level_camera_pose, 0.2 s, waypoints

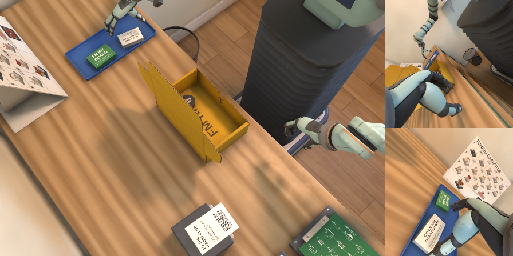R -223 908 746, 0 100 0, -90 0 -44, 81, tips 13 -19 99, 18 95 101, 4 96 102. L 265 849 331, -9 99 -8, 67 0 -74, 35, tips 13 -15 104, 18 -63 105, 3 -63 105. Base. Camera 979, -1 92 40, 100 1 0
R444727437500600500410500456081t500500500i500500500m500500500 L566712333491599492567500426035t500500500i500500500m500500500 B500500500

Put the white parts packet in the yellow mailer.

R444731437500600500410500456081t500504502i500496502m500497502 Lt500499500
